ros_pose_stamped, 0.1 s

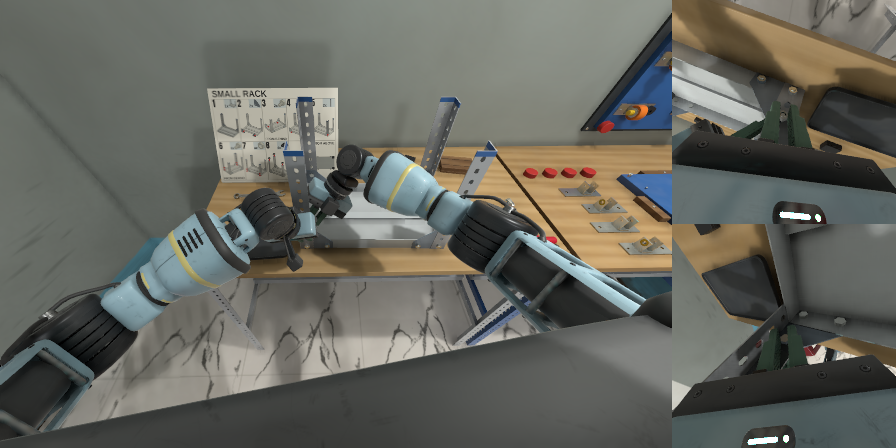R 578 -13 80, -13 61 -78, -13 -79 -60, 12. L 543 -1 75, 40 -27 -88, 17 96 -22, 12. Base. Head -10 49. Camera 140 -13 576, 65 -11 -75, -17 -99 0
right_pose: {position: {x: 0.5775, y: -0.0130, z: 0.0800}, orientation: {x: -0.942, y: 0.041, z: 0.085, w: 0.322}}
right_gripper: {position: 0.0118}
left_pose: {position: {x: 0.5429, y: -0.0009, z: 0.0753}, orientation: {x: 0.060, y: 0.967, z: -0.125, w: 0.215}}
left_gripper: {position: 0.0122}
base: {forward: 0.0000, left: 0.0000, turn_left: 0.000}
head: {pan: -0.172, tilt: 0.850}

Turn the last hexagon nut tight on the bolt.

right_pose: {position: {x: 0.5776, y: -0.0115, z: 0.0806}, orientation: {x: -0.940, y: 0.043, z: 0.084, w: 0.327}}
right_gripper: {position: 0.0000}
left_pose: {position: {x: 0.5427, y: -0.0022, z: 0.0747}, orientation: {x: 0.106, y: 0.964, z: 0.074, w: 0.231}}
left_gripper: {position: 0.0001}
base: {forward: 0.0002, left: 0.0000, turn_left: 0.000}
head: {pan: -0.175, tilt: 0.850}
